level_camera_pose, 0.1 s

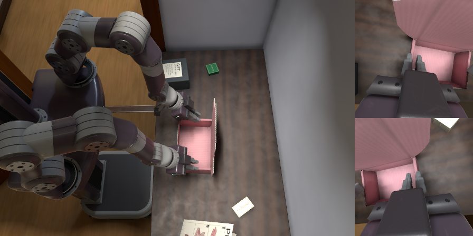R -3 1028 293, 58 81 5, -8 12 -99, 13. L 10 1028 486, 57 82 -9, -8 -5 -100, 13. Base. Camera 1119, -6 90 43, 100 6 0
R499757323558581505492512401013 L503757372557582491492495400013 B500500500

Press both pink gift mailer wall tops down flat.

R498756323540591508488514402011 L502756371539592490494492400011
